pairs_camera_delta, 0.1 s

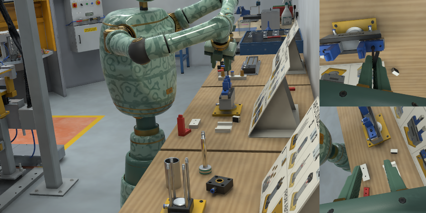R 235 -156 1712, 12 58 81, 93 22 -30, 42. L 308 -175 2003, 12 96 24, 55 -27 79, 5. Base. Camera 610, -9 -96 -28

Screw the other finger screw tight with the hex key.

R: position x=+0 y=+0 z=+0 rotation rx=+0.0 ry=+0.0 rz=+0.1 | L: position x=+0 y=+1 z=+2 rotation rx=+2.6 ry=+26.7 rz=+7.4 grip=-5 | base forward=+0 left=+0 turn_left=+0.0
